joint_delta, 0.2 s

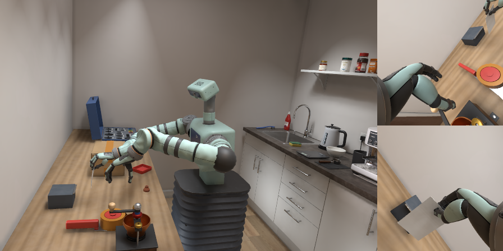R joints 73 28 -67 93 33 -93 101, 614 -9 183, 52 -10 -85, 85 13 50, 0, tips 13 40 102, 18 46 105, 6 47 105. L joints 61 94 -44 110 105 -73 48, 497 356 281, 0 0 -100, -99 17 0, 61, tips 12 -3 104, 18 -76 105, 3 -76 105. Torso joints 270. Base. Camera 532 1357 733, -27 -94 -21, -96 26 9

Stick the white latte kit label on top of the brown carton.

R528515524501628495416500t503519490i498479489m498488493 L501500500500501499500499t500500500i500500500m500499500 B500500500
